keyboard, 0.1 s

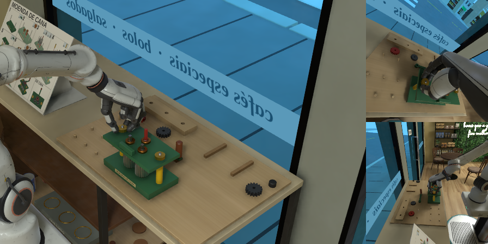R -139 1025 1450, 0 100 1, 90 0 44, 20, tips 20 45 176, 34 85 178, 9 87 178, -15 61 80, -31 60 72. Base. Camera 1176, 3 57 82, 100 -5 0

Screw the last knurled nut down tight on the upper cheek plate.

> f1 w1 e8 x15
